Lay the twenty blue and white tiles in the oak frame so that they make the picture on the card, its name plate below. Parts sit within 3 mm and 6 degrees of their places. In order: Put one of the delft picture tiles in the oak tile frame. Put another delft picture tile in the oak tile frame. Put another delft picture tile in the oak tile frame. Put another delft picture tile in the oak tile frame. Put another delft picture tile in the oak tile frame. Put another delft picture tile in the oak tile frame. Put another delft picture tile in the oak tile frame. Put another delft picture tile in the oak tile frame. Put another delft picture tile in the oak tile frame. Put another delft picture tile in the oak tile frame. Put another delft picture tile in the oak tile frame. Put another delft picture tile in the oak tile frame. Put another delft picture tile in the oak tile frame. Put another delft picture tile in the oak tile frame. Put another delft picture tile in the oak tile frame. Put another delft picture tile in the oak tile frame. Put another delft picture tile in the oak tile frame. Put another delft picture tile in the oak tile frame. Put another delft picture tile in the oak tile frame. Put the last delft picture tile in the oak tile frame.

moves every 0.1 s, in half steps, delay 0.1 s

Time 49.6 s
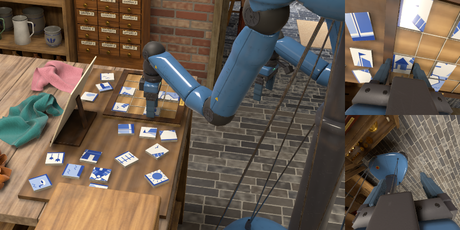C534 R600732638500600500557500582094e660686586 L495736606500600500513500599066e547693547

hold
L500498500
L500490500
L500482498
L498480496
L494482490
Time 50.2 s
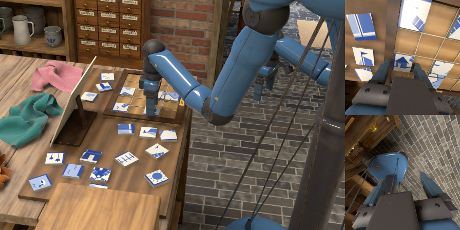C534 R600732638500600500557500582094e660686586 L495733606500600500513500599066e546693547

L481486474500496500500
L469492453500492500500
L454498431500488500500
L444502413500484500500
L436502399498482500500
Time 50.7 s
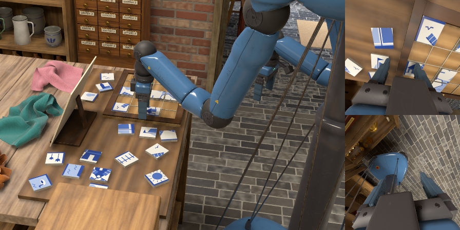C534 R600732638500600500557500582094e660686586 L487731594500600501506499600066e545693544

L430500396498480500500
L430500396500480502500
L430502396500482502500
L428502394498482500500
L426500394498480500500
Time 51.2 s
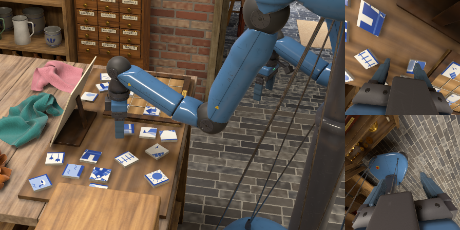C534 R600732638500600500557500582094e660686586 L466732562500600501486499599066e538693536

L426500396498480502500
L426502398498480502500
L420500400498480500500
L416498404500480500500
L410496408500480502500
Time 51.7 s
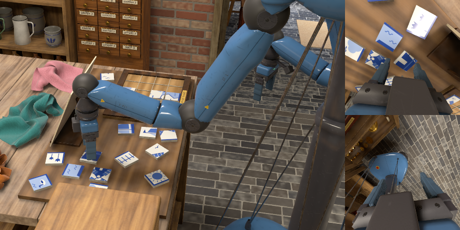C534 R600732638500600500557500582094e660686586 L444732535500600501468500595066e523687529

L408498412498480502500
L408506420498480500500
L414514428500482500500
L429512442500486502500
L447506457498490502500
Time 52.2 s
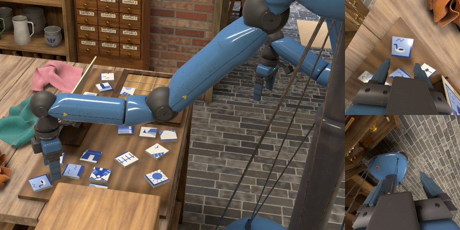C534 R600732638500600500557500582094e660686586 L422734514500600501452500588066e501671521

L469502477498494502500
L484500490500496502500
hold
hold
hold
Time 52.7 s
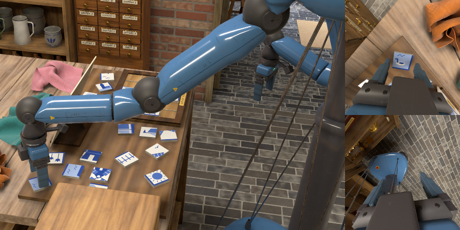C534 R600732638500600500557500582094e660686586 L417735510500600500449500586066e496665519

hold
hold
L500508500
L502518500
L502520498
L500518498
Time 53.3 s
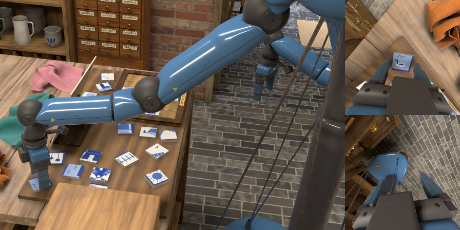C534 R600732638500600500557500582094e660686586 L417738510500600500449500586066e496665519

L498510500
L500504500500500500478
hold
L500500500
hold
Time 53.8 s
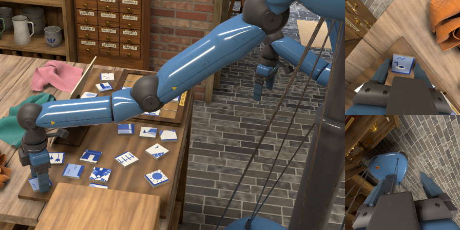C534 R600732638500600500557500582094e660686586 L417740510500600500449500586059e495664519

hold
hold
L500496500
L500484500
L502472500
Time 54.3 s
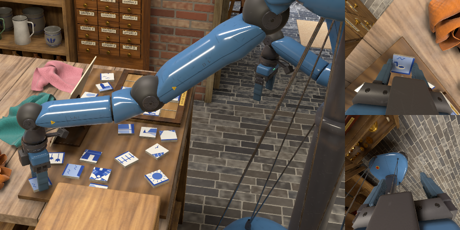C534 R600732638500600500557500582094e660686586 L417738510500600500449500586054e495664519

L506466504
L510466508
L524476521500504498500
L543488537500506500500
L565498555500510500500
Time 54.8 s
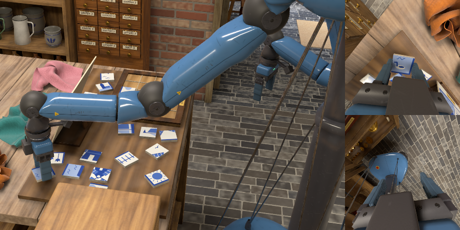C534 R600732638500600500557500582094e660686586 L422731515499600500451500587054e503672521

L582500570500512500500
L590500582500514500500
L592502588500514500500
L590502594500514500500
L586502600500514498500
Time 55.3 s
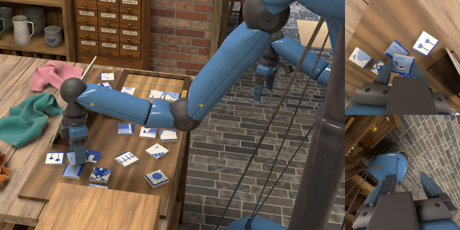C534 R600732638500600500557500582094e660686587 L446731537498600500463500593054e525688530

L578502604500514498500
L572502608500514498500
L568502611500514498500
L566500613502514500500
L565500615502514500500
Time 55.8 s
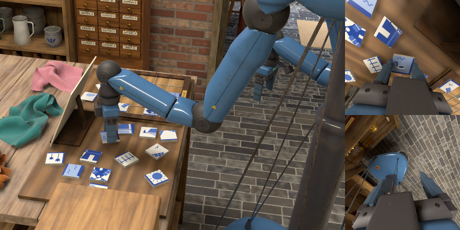C534 R600732638500600500557500582094e660686587 L464732563499600499474501596054e537692536

L565500615500514498500
L561498617500512498500
L561498617502512500500
L561500617502514500500
L561500619502514498500
